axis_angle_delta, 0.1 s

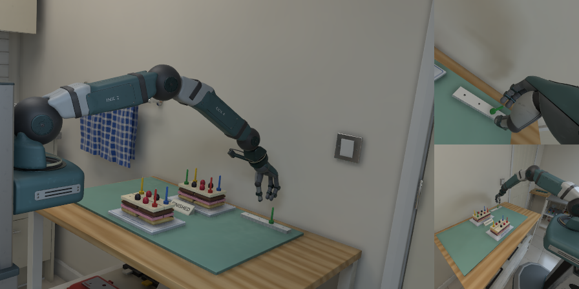R 789 -188 118, -2 -5 -100, 98 -19 -1, 27, tips 15 26 124, 24 68 125, 6 68 125. Base. Camera -469 -996 572, 76 63 -19, 65 -75 10

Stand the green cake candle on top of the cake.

position: 2.6 -1.9 -2.8; rotation: 0.04 -0.68 -0.73 0.8; gripper: 2.7; thumb: 0.0 -0.1 0.0; index: 0.0 0.0 0.0; middle: 0.0 0.0 0.0
base: 0.0 0.0 0.0
